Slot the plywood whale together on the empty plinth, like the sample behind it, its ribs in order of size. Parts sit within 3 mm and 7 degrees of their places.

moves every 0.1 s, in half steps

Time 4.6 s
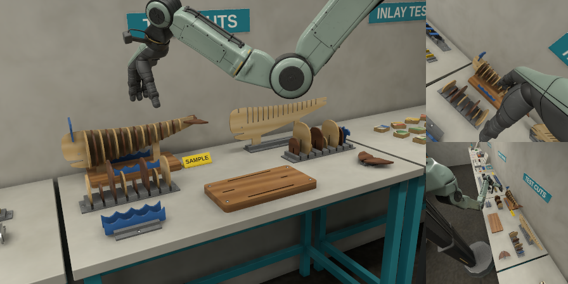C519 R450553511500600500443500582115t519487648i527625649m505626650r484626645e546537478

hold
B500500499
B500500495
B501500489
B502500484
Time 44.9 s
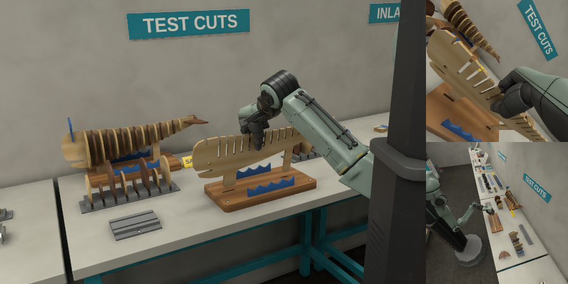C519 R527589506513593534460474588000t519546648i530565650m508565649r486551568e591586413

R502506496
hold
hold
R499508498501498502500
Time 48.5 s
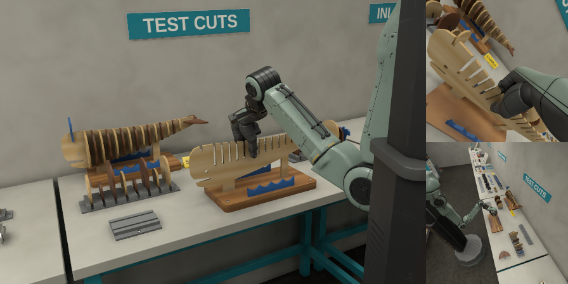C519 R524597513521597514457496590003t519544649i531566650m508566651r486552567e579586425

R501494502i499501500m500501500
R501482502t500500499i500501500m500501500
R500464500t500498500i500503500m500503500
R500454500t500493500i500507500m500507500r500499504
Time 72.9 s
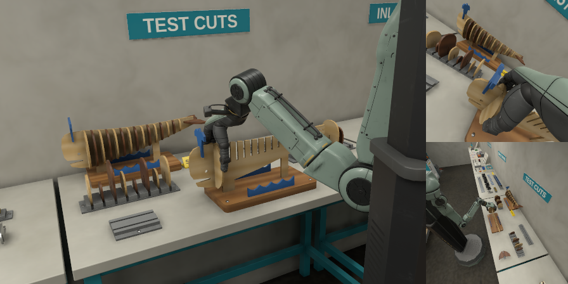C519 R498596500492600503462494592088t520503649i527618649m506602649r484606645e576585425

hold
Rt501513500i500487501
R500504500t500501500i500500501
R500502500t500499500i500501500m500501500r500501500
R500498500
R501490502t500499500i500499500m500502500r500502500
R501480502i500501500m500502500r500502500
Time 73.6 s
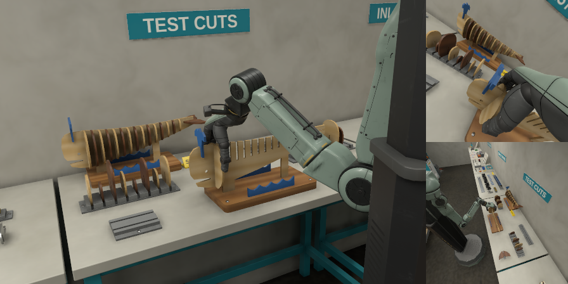C519 R499596500492600502462495592092t520501649i527620649m506603649r484607645e575585425

R498462501t500496500i500504500m500506500r500506500
R496444501t500492500i500503501m500512501r500511500
R490422501502500499500t500490500m500516501r500514500
R482408500t500492500i500502500m500514501r500511500
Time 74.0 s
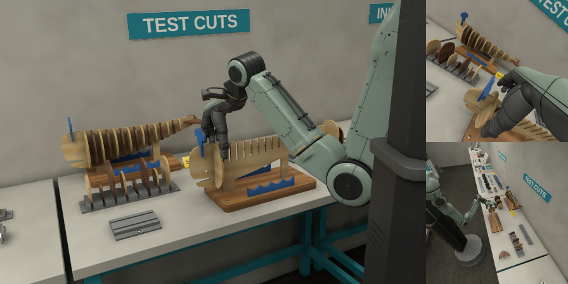C519 R498584500492600503462494592108t520493649i527624649m505616650r484618645e569584430

R464406501m500508500
R447416502500500497500
R429438505i500501500
R410460505
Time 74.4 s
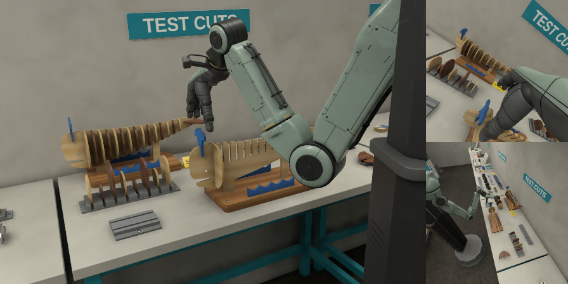C519 R486566501493600504463494593115t520489648i527625649m505624650r484624645e551577441

R402486504502502499500i500499500
R400508505
R403524506
R403534506502500499500
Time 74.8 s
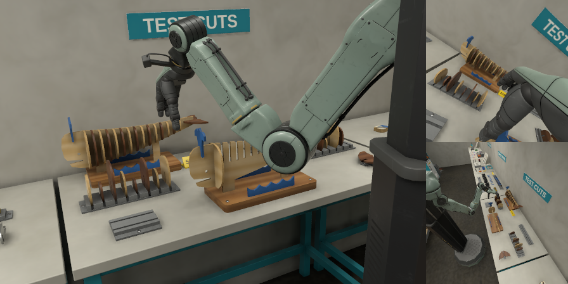C519 R464566502495600504463494593115t520489648i527624649m505624650r484624645e538569443

R406540506
R406542506503502500500
R407544507
R407544507
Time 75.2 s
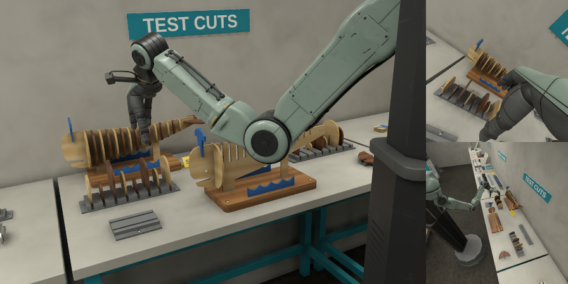C519 R443575503497600505464495593115t520489648i527624649m505624650r484624645e528563443

R412546511503500503500
R417546512
R429544515501500502500
R445540515
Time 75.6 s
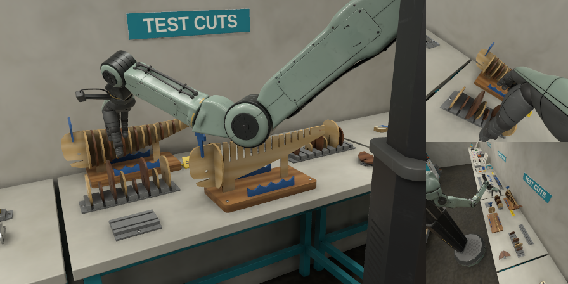C519 R425584506498600505465494593115t520489648i527624649m505624650r484624645e518554445

R463532515
R481522511503500503500
R491514508
R497510505
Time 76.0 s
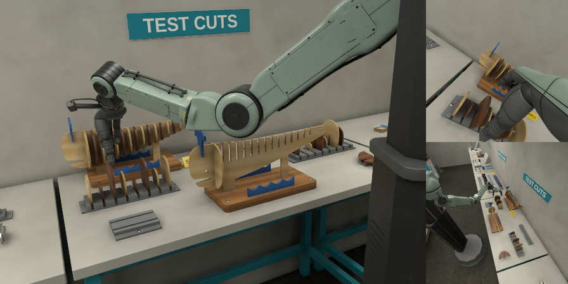C519 R419589509497600506465493593115t520489648i527624649m505624650r484624645e514549446

R498506504
hold
hold
hold
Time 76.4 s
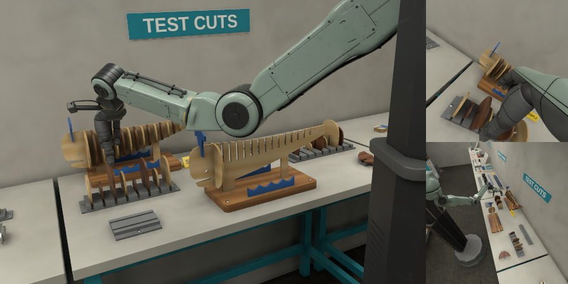C519 R419590509497600506465493593115t520489648i527624649m505624650r484624645e514549446

R503538500t500506501i500495501m500498500r500497500
R503574500t500510501i500491501m500494500r500494500
R501580502t500512501i500489501m500491500r500491500
R498560501t499510500i500489500m500490500r500490500
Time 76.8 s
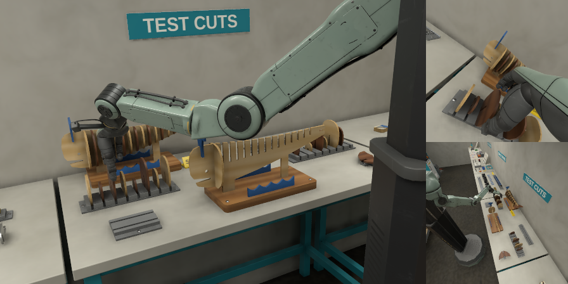C519 R419604509497600506465493593095t520500649i527613650m505616650r484616645e515551446

R500538500t499504500i500497500m500489500r500495500
R502518499t500499500i500502500m500495500r500495500
R503510497t500501500i500499500m500501500r500495500
Rt501511501i500492501m499500500r500495500
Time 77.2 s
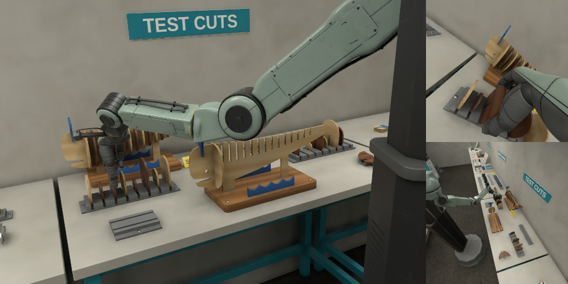C519 R419608509497600506465493593093t519500649i527614650m505611650r484609645e516551446

Rt501522500i500487501m500496500
R500500500t501529499i499483501m500493499
Rt501527499i499482501
Rt502523499i499482501m500496500r499498500
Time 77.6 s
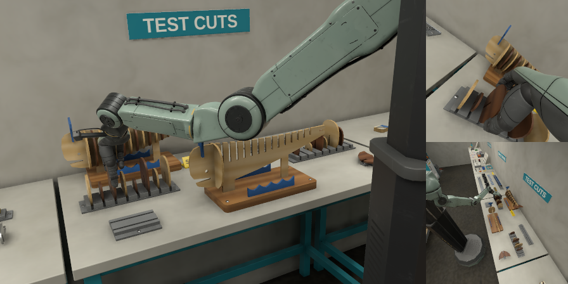C519 R419608509497600506465493593085t518505649i528615649m505603649r484606645e516551446

Rt502518500i499484501m500499500
Rt502514500i499486501m500501500
R500498500i499483501m500502500r500499500
R500492500t503523499i499478501m500499500
R500486500t503525499m500498500
R500480500t503527499i499477501m500496500r500498500
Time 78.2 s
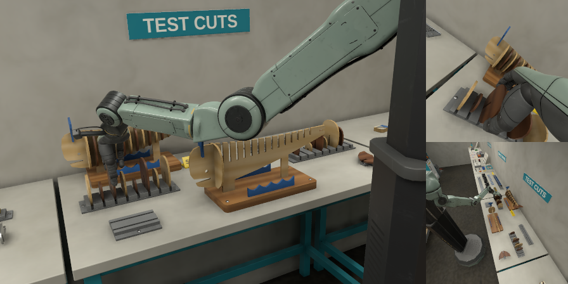C519 R419607509497600506465493593085t519505649i527615649m505603649r483605645e516551446

R502472499
R504456499
R508440501
R515420503
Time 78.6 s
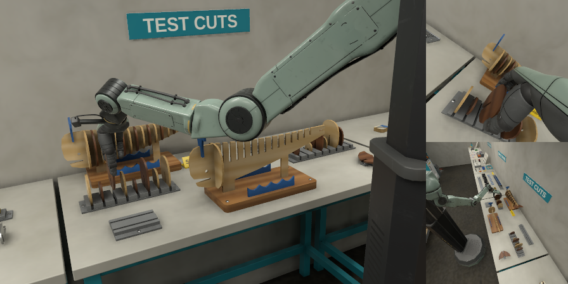C519 R420597509496600507465493593083t519505649i527615649m505600649r484603645e516552446

R523404502
R528398502
R535400505
R543404508
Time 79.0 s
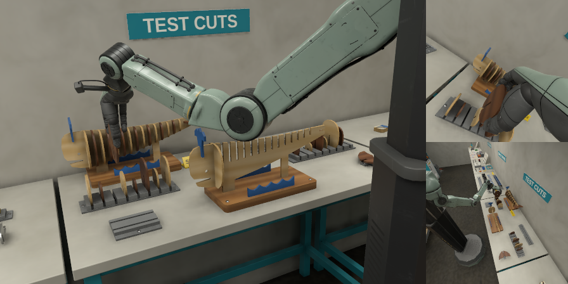C519 R426575510496600507465492593083t519505649i527615649m505600649r483603645e517552447

R553410510
R566420513
R577430517502500499500
R588448521
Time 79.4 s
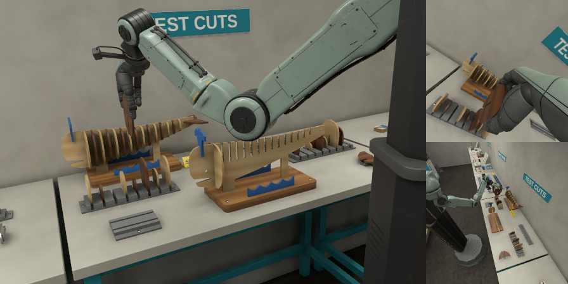C519 R440557512496600507465492593083t519505649i527615649m505600649r483603645e520553450

R597464523
R603484526
R604498525
R606508521
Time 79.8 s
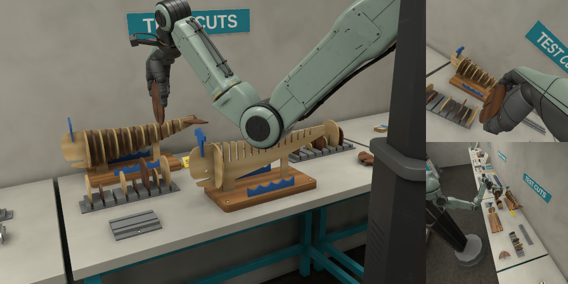C519 R462553517496600508465491593083t519505649i527615649m505600649r483603645e530560453

R605512514502500499500
R606516502
R605520488
R601524471
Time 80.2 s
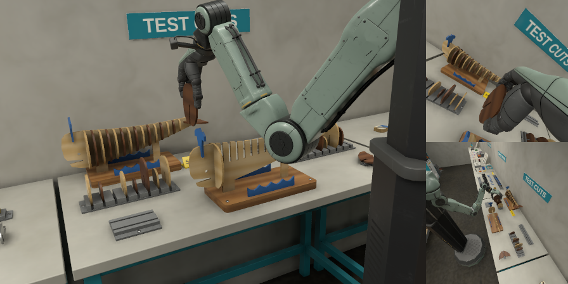C519 R485556517495599509464490593083t519505649i527615649m505600649r483603645e544569452

R591526455
R571526448
R551522449
R532518460
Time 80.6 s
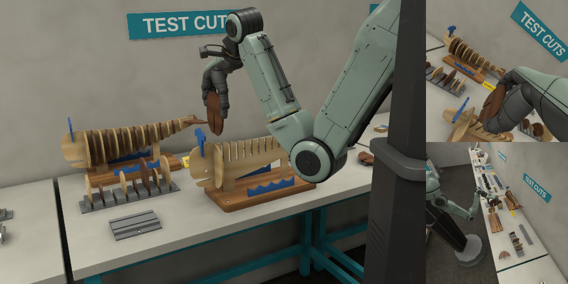C519 R501561507495599509464490593083t519505649i527615649m505600649r483603645e556578443

R518512475
R508508485
R504504492
R502502496
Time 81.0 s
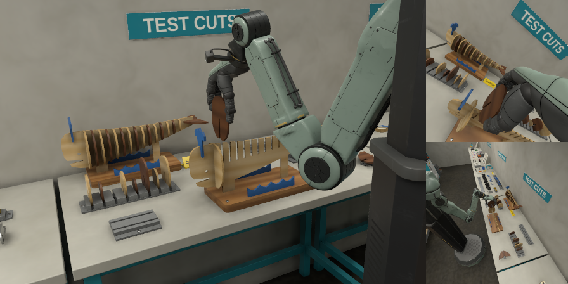C519 R504563503496600509464490593083t519505649i527615649m505600649r483603645e558579440

hold
hold
hold
R500506500496502498500
R499514498493502498500
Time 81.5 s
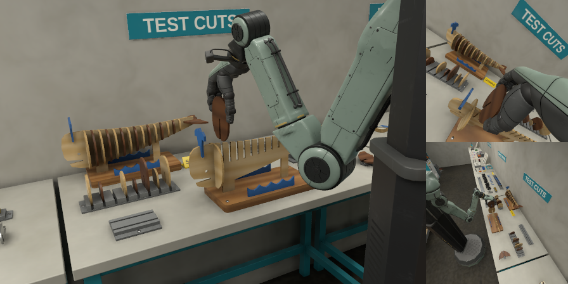C519 R504563502497600507465492593083t519505649i527615649m505600649r483603645e558579440

R498518501493500498500
R500524503496500498500
R498548501
R500572500499500498500
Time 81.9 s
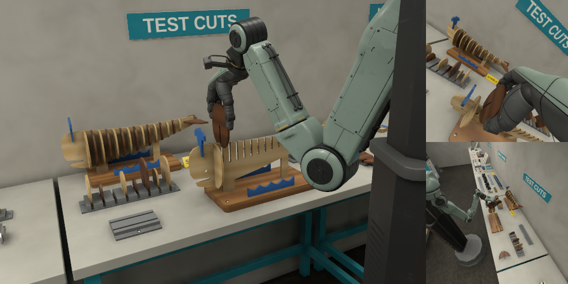C519 R504570503498600504465496594083t519505649i527615649m505600649r483603645e561580438

R502566499
R500546500
R500532500
R500524500
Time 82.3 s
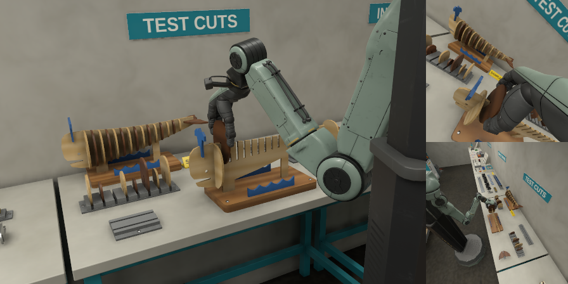C519 R504581502499600503465496594083t519505649i527615649m505600649r483603645e567583433

R500518500
R500512500
R500508500
hold
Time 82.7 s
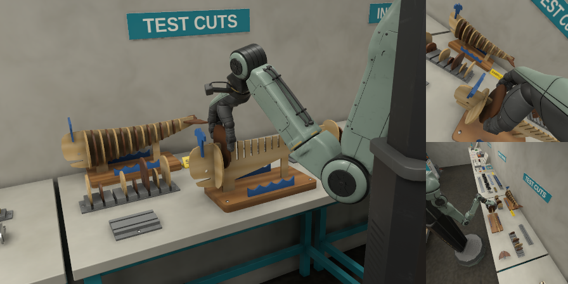C519 R504583502499600504465496594083t519505649i527615649m505600649r483603645e569584432

hold
hold
R502540499
R502576499501500502500
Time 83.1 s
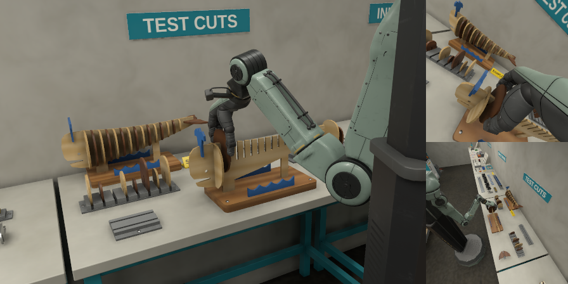C519 R504589502498600504465496594083t519505649i527615649m505600649r483603645e570584430

R503570497i499475501
R502544499
R500524500
R500516500
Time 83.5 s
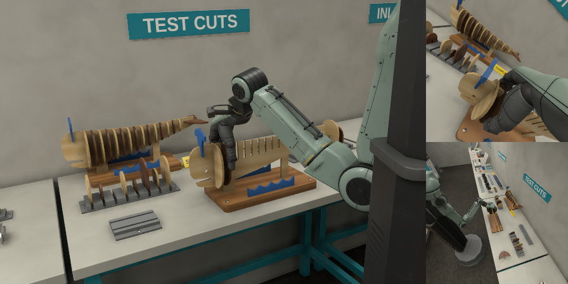C519 R504597502498600504465495594083t519505649i527615649m505600649r483603645e576585425

hold
hold
hold
R500506500t503520499i499482501
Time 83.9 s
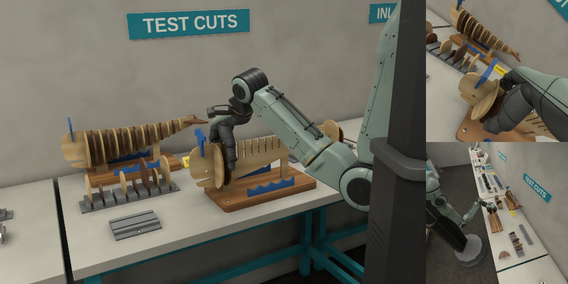C519 R504597502498600504465495594083t519505649i527615649m505600649r483603645e576585425

R500504500t501507500i500494501
R500502500t500499500i500501500
R500500500m500501500r500501500
R500492500t500499500m500502500r500502500
R503484503t500499500i500500501
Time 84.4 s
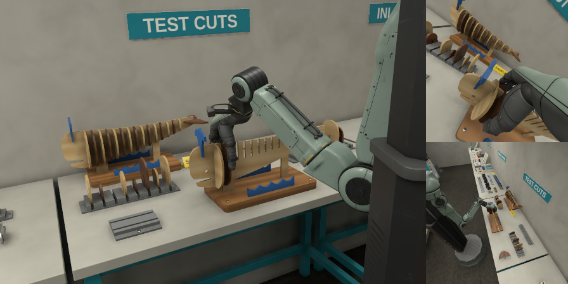C519 R504596502498600504465495594087t519503649i527617649m505602649r483605645e576585426

R518476519t500497500i500502500m500504500r500504500
R538470533t500493500i500505500m500509500r500509500
R558464551t500491500i500507499m500515500r500513500
R570462562t500491500i500506499m500516500r500511500
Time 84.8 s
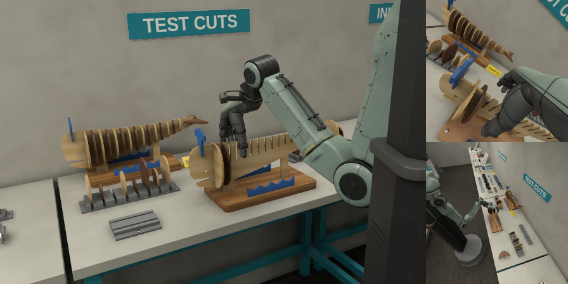C519 R514589511498600504465495594106t519494649i528624649m505614650r483616646e575585429

R574462566i500503500r500508500
R575466568502500499500i500500501
R578470568
R579474567i500497501
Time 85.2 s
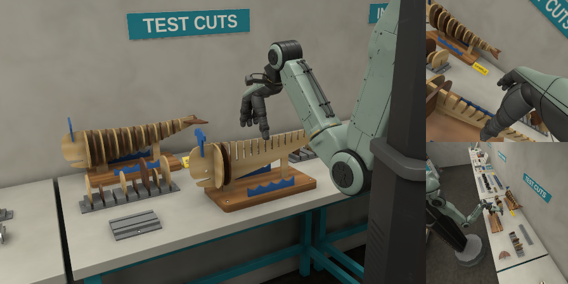C519 R531581526497600504465495593114t519491649i528625649m505622649r483621646e575583438

R581480568i500497501
R579484569
R581488568503502500500i500498500
R581490568
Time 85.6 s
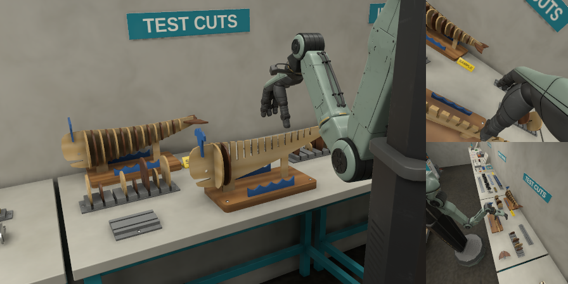C519 R549578541497600505465494594112t519491649i527621650m505622649r483621646e579581448

R582494570
R583498568502500499500
R582500567
R581500568
